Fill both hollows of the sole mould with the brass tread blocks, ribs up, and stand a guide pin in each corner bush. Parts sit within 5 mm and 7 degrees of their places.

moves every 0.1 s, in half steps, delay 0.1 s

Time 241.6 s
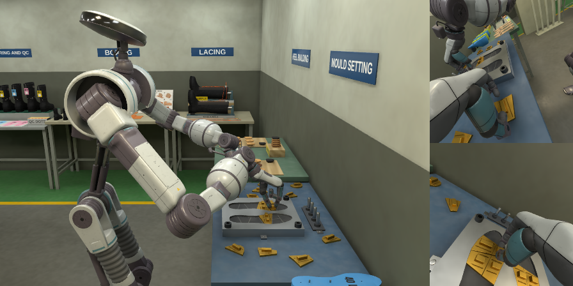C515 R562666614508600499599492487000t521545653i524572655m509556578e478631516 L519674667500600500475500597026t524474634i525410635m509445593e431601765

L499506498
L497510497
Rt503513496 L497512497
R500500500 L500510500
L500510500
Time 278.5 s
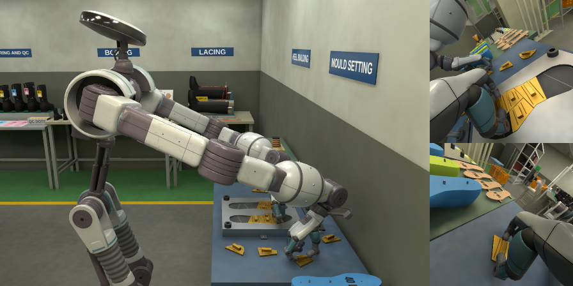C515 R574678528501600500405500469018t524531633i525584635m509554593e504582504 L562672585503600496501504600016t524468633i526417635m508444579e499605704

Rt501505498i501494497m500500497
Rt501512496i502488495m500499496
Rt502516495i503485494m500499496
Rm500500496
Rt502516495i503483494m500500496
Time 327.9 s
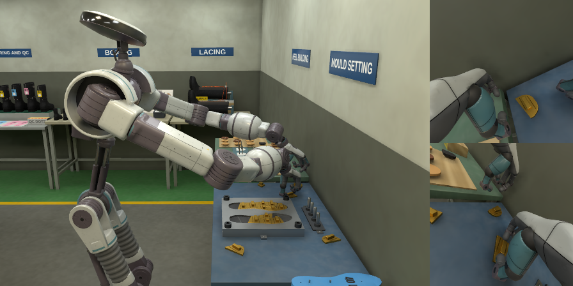C515 R592678666501600500581499559023t524528633i525588635m508554593e506606556 L608667712500600500401500488026t524474633i525409635m508446593e474593747

hold
Rt500501500i500499501
Rt500504500i501495501
Rt500504500
R499504498t500504500i501495500
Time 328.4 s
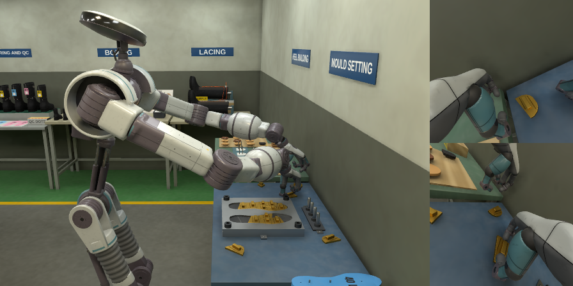C515 R592678666501600500581499559020t524530633i526585635m508554593e506606556 L608667712500600500401500488026t524474633i525409635m508446593e474593747

Rt500499500i499500500
Rt500504498i500494498m501500498
Rt501511496i502488496m501499496
Rt502516494i503484494
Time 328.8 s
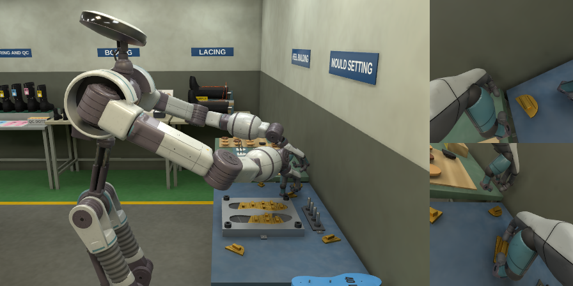C515 R592678666501600500581499559017t524531633i526583634m508554592e506606556 L608667712500600500401500488026t524474633i525409635m508446593e474593747

Rm500500496
Rt502517494i503484494m500500496
Rt501517494m500500496
Rm500500496
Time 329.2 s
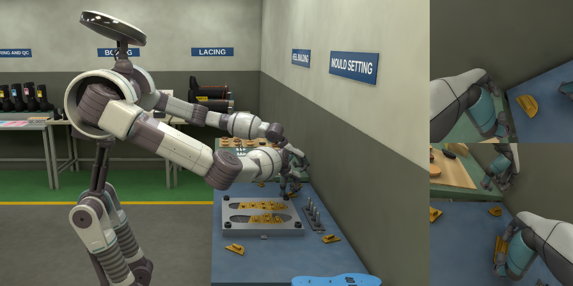C515 R592678666501600500581499559016t525532633i527583635m509554586e506606556 L608667712500600500401500488026t524474633i525409635m508446593e474593747

hold
R502502499m500500496 L499502498
R499496496 L500506489
R494484489498496501500 L500514475500498500500
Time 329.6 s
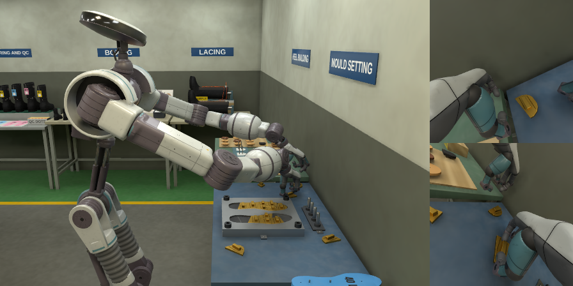C515 R592678666501600500581499559016t524532633i527583635m509554581e506606556 L608667711500600500401500488026t524474633i525409635m508446593e474593747

R476456468499488503500m500501498e507482442 L501526449e512514481
R455430446499480503500e508472404 L501534430e518520472
R434428415499472503500e498472374 L499530437502500499500e514520474
R416442400498466505500t502516494i502483492m500501499e487474362 L496520459e507516483
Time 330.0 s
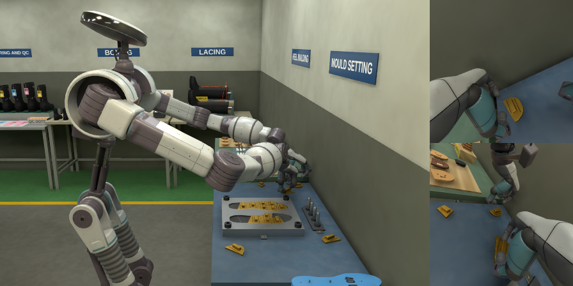C515 R583667655501600499572500569016t524533633i527583635m509555579e507602538 L608674699500600500401500487026t524474633i525409635m508446593e477597742

R411462392498462507500e477476362 L498508482e502506493
R407484393496462508500e467480372
R407498393496462508500e459484379
R407498393496462508500e455480386
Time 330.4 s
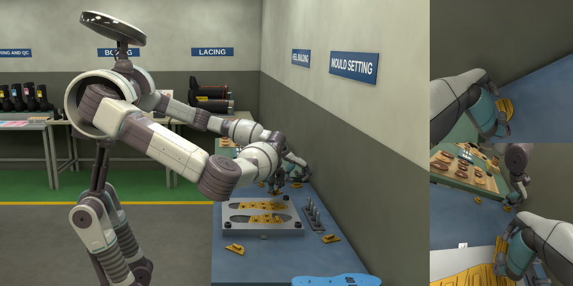C515 R564662632499600497551503586016t524532633i526583635m509555579e500598510 L608675697500600500401500487026t524474633i525409635m508446593e478598741

R408498390496460506500e451478392
R406498391496460506500e447476398
R406500391496462506500e444474403
R409500392496462506500e442474408
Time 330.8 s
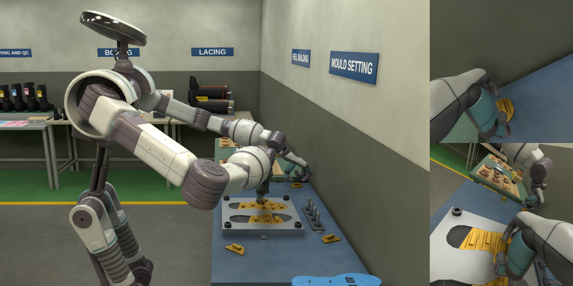C515 R545662609499600493525507597016t524532633i526583635m509555579e489593488 L608674697500600500401500487026t524474633i525409635m508446593e478598741

R417502402496466506500e445476422
R429506419498470505500e450480437
R453512445497480503500
R474520469497490503500
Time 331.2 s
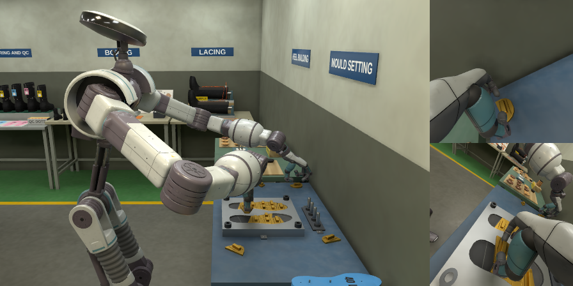C515 R531663592500600491505509599016t524532633i526583635m509555579e478590474 L608674697500600500401500487026t524474633i525409635m508446593e478598741

R490514489
R499504498499498503500
hold
hold
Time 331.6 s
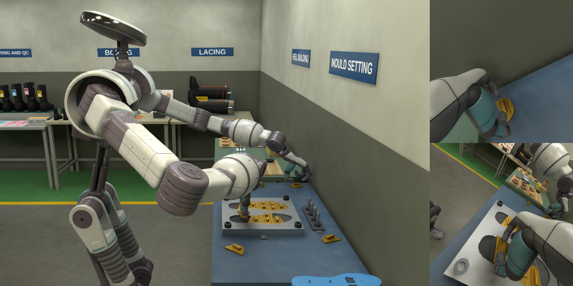C515 R530665591499600490502510599016t524532633i526583635m509555579e478590473 L608675697500600500401500487026t524474633i525409635m508446593e478598741

R498500501
L500500500
hold
R498502501503500501500
R496508501
R496510499503500501500
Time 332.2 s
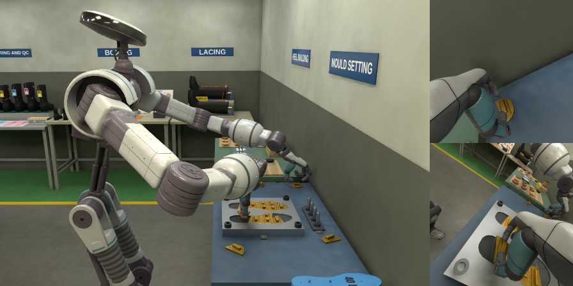C515 R529666591498600491502509600016t524532633i526583635m509555579e477591473 L608675697500600500401500487026t524474633i525409635m508446593e478598741

R498510501
R500510500
R500510500
R500510500
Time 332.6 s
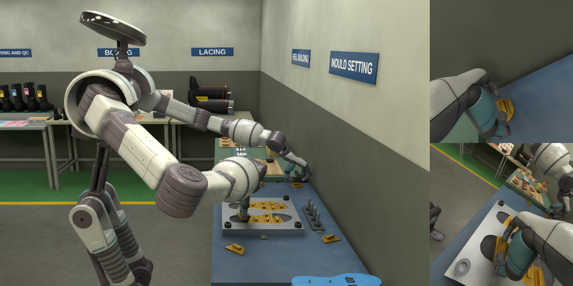C515 R529668591498600492502508600016t524532633i526583635m509555579e477592474 L608674697500600500401500487026t524474633i525409635m508446593e478598741

R500510500
R503506501
R506502504
R509498507
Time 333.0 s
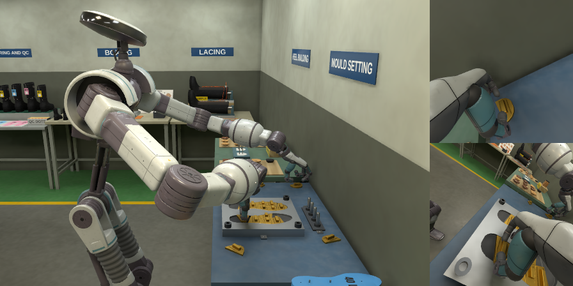C515 R529670591498600492502508600016t524532633i526583635m509555579e477593474 L608675697500600500401500487026t524474633i525409635m508446593e478598741

R508498506
R505500502504500499500
R500502500510500499500
R499502498512500498500
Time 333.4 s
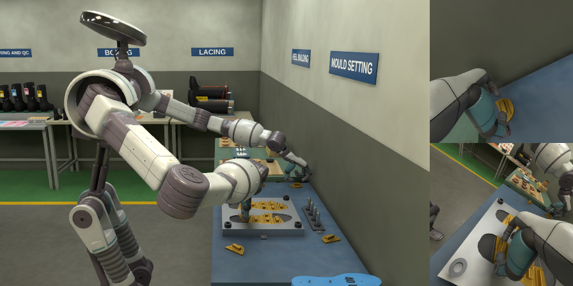C515 R531670592498600494503506600017t525532634i526582635m509555579e476594474 L608675697500600500401500487026t524474633i525409635m508446593e478598741

R499502498512500498500
R501502497512500498500
R499502498510500499500
R499502498506500500500
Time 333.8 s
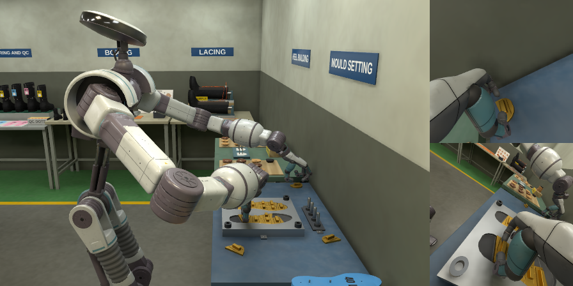C515 R530671592499600503503497600017t525532634i526583635m509555579e473595472 L608675697500600500401500487026t524474633i525409635m508446593e478598741

R499504498
R499504498
hold
hold
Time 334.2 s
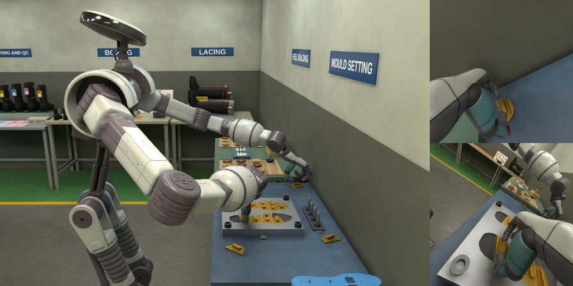C515 R530671592499600504502496600017t525532633i526583635m509555579e472596472 L608675697500600500401500487026t524474633i525409635m508446593e478598741

Lt500498500i500502500
L499506498m500500499
L499510496499498498500t500499500i500500501m500501500
L499512498t500499500i500501500m500501500
L500510500t500501500i500500501m500500501
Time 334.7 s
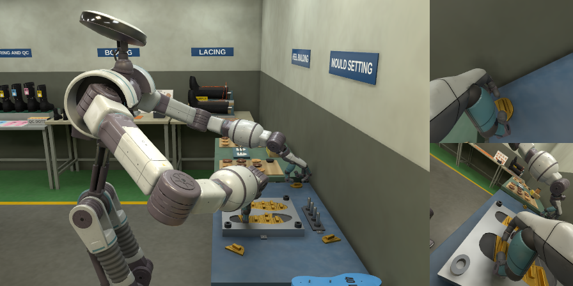C515 R530671591499600504502496600017t525532633i526583635m509555579e472596472 L608676697501600500401501486024t524472633i525410635m508446593e478599741

L500510500t500500501i500501500
L499512498t500500501
L500512500t500499500
L500512500
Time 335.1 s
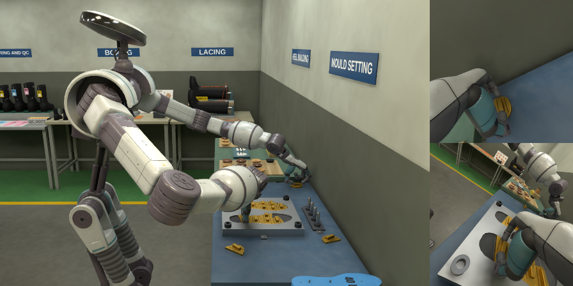C515 R530671591499600504502496600017t525532633i526583635m509555579e472596472 L608678697501600500401501486024t524473634i525411635m508446593e478600740

Rt503516494
hold
hold
Lt500496500i500504500
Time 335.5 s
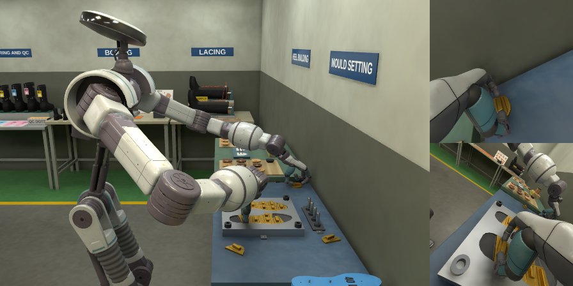C515 R530671591499600504502496600017t525532633i526583635m509555579e472596472 L608679697501600500401501486023t524472633i525412635m508446593e478600740

Li501505500
Lt500496500
Lt500502499i500500501
Lt501495498i501506498m500500497
